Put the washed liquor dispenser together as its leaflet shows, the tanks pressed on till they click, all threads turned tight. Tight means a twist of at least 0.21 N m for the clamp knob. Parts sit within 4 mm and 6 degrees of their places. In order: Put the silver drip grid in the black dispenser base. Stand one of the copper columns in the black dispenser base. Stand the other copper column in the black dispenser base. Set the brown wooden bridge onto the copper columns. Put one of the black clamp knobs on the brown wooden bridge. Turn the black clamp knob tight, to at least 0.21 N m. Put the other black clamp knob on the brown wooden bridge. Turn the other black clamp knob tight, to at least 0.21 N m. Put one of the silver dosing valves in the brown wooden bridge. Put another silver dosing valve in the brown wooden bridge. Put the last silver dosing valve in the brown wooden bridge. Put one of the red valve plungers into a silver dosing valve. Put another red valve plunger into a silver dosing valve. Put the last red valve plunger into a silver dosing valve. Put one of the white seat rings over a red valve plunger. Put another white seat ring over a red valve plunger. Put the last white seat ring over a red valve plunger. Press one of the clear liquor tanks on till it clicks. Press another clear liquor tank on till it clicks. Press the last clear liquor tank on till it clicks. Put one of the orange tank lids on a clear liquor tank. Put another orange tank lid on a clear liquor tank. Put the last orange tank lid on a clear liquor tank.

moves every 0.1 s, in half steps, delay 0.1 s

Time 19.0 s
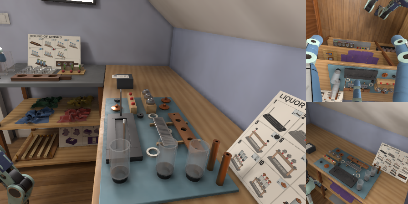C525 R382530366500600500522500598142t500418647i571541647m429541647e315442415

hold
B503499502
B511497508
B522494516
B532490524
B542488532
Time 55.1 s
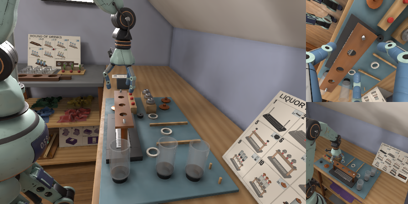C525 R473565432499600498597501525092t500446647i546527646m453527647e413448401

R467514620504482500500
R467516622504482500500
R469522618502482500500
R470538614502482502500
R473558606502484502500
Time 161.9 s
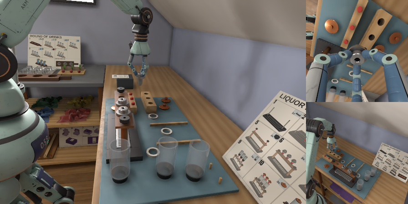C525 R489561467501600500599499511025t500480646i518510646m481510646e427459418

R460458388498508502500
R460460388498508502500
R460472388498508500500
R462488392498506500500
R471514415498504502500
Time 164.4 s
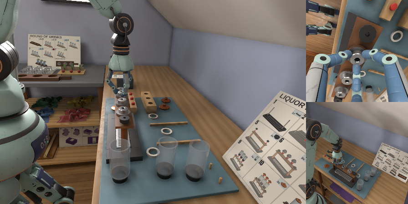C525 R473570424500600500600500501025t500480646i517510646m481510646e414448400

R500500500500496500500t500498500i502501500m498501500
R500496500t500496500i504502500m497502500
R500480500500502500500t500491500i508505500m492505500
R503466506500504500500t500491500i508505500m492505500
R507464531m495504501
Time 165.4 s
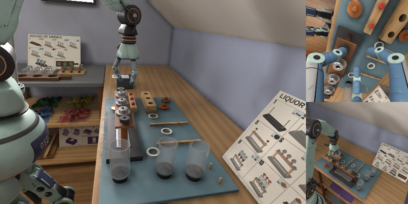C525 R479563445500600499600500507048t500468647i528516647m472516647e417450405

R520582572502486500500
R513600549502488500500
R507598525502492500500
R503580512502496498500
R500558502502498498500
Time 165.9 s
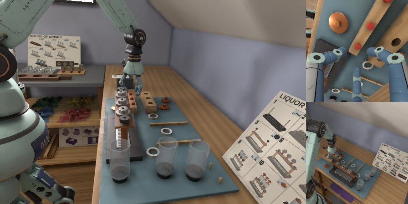C525 R483585460500600499598501517048t500468647i527516647m472516647e431462420

R500536500
R500518498
hold
R500500500
hold
R500502500t500507500i494496500m506497500
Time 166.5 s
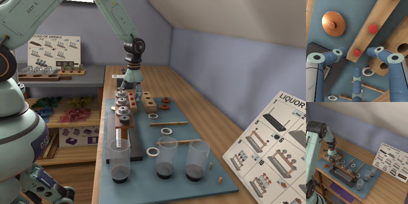C525 R483592460500600500598500518048t500468647i527516647m472516647e435466423

R500512500t500513500i489493500m511494500
R500524500t500513500i489493500m511493500
R500524500t500513500i489493500m511493500
R500518500t500507499i493496499m507496499
R500510500t500505498i493496497m507496497
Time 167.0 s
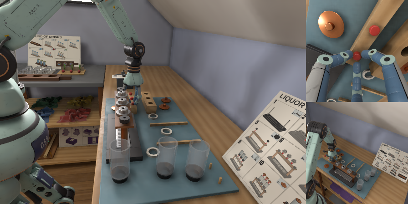C525 R483596460500600500598500518019t500484647i515509647m484509647e437468424

Rt500505500i495497500m505497500
Rt500504499i495497498m505497498
Rt500508497i490495495m510495495
R500498500t500511494i485492491m515492491
R500482500i486492491
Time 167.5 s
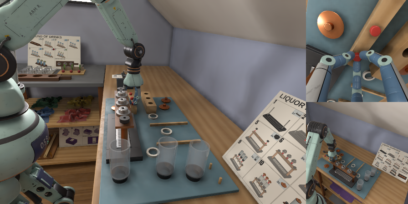C525 R483597460500600500598500518012t500486647i513507647m487507647e437469424

R500462500m514492492
R500438500
R502418496
R500400484
R498392468
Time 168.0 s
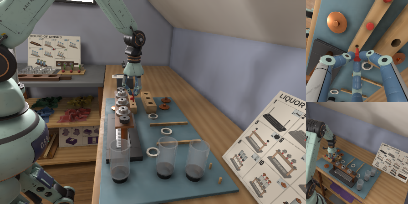C525 R483582459501600500598499518012t500487646i512507646m487507647e432462420

R498396444
R497408422
R495428404
R496446392
R495462382
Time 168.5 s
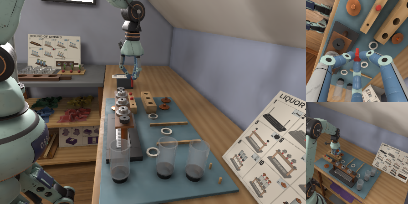C525 R482557440501600501598499518012t500487646i512507646m487507647e418450405

R495474380i487493493
R495480380
R494480376
R494486374
R495494380
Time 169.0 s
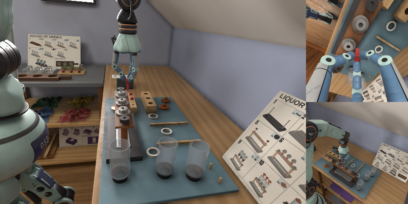C525 R480550407501600501598499518012t500487646i512507646m487507647e406445394

R497512400
R498528424
R499534458
R500530484
R500518496
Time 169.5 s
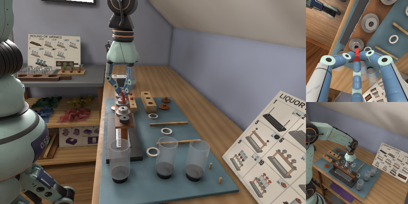C525 R480555387500600500598500518012t500487646i512507646m487507647e406445391

hold
R500502500
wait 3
R500502500
R498506498
R498514498
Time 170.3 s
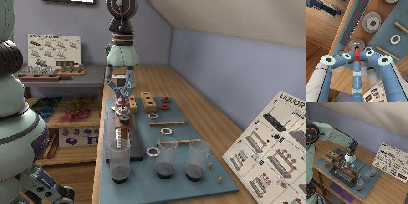C525 R480556387500600500598500518012t500487646i512507646m487507647e407445391

R500522500
R502530502
R500534502
R500530500
R500522500
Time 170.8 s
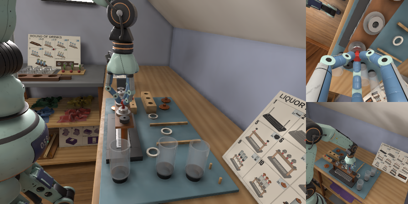C525 R479563387500600500598500518012t500487646i512507646m487507647e411446391

R500512500
hold
hold
R500500500500496500500t500508496i490495495m510493494
R500500500500494500500t500503498i497498498m504498498
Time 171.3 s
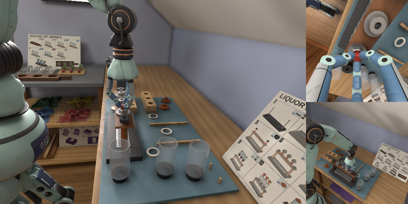C525 R480566387500600500598500518012t500487646i512507646m487507647e413447391

Rt500499500i501500500m499501500
R500496500t500497500i503501500m497502500
R500482500500502500500t500495500i504502500m496502500
R500464504500506500500t500482499i514509499m486508499
R499450524t500484500
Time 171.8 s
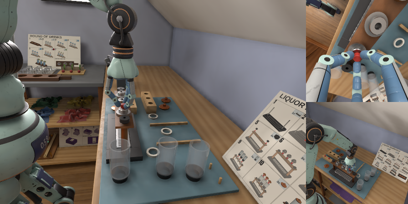C525 R480564387500600500598500520018t500484646i515508647m485509647e412446391

R499446548i510506500m490506500
R501464578
R501486600
R502506612
R501518617
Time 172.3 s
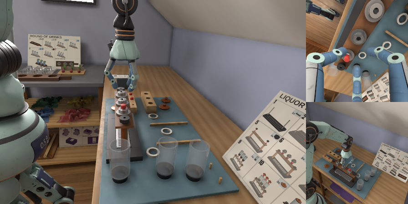C525 R480554403501600499598500518047t500468646i527516646m473516647e406445393

R501524617
R499528617
R501528615
R501530617
R501532615
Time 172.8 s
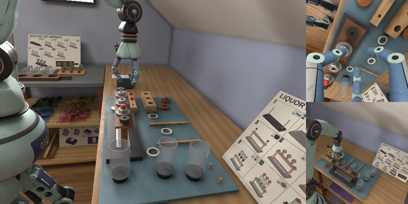C525 R480560434500600499598500518048t500468646i527516646m472516647e415449402

R498534613
R500542609
R499554605
R500572593
R500584576
